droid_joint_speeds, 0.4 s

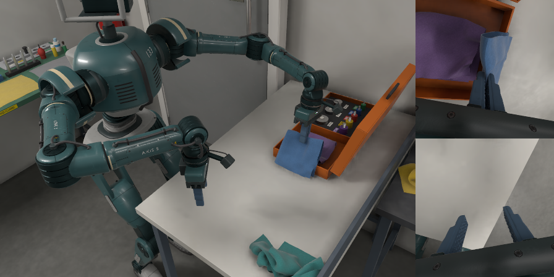R joints 93 34 -94 97 93 -88 28, 473 -130 165, 0 1 -100, 56 -83 0, 60. L joints 76 46 -77 71 90 -85 23, 554 300 101, 0 -19 -98, 0 -98 19, 3. Torso joints 372. Base. Camera 968 -587 879, -55 56 -62, 76 64 -9

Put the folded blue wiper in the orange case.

[0.00, 0.00, 0.00, 0.00, 0.00, 0.00, 0.00, 0.46, -0.14, 0.08, 0.10, -0.24, 0.18, 0.08, -0.36, 0.96, 0.000, 0.000, 0.000, 0.000]
